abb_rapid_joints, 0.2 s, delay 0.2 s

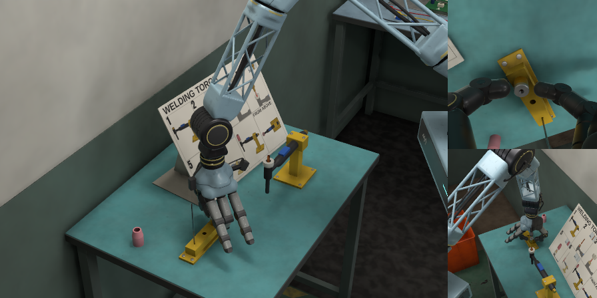R joints 22 51 22 109 -33 28 -97, 675 -38 41, -2 4 -100, -49 87 4, 31, tips 0 -28 158, 30 125 157, 0 26 160, -30 125 157. Torso joints 586. Camera 631 1297 1196, 1 -82 -57, -100 -1 0
MoveAbsJ [21.9,51.0,22.0,108.6,-33.1,27.7,-96.9], vmax, fine, tool0;
g_MoveTo 30.8;
Set_thumb [0.0,-28.3,157.7];
Set_index [30.3,124.8,156.9];
Set_middle [0.0,25.8,160.0];
Set_ring [-30.3,125.0,156.7];
Set_torso [586.5];

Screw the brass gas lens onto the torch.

MoveAbsJ [21.8,51.0,22.1,108.6,-33.2,27.8,-97.2], vmax, fine, tool0;
g_MoveTo 19.6;
Set_thumb [0.0,-23.3,157.7];
Set_index [30.3,124.8,157.1];
Set_middle [0.0,19.2,160.0];
Set_ring [-30.3,124.9,156.6];
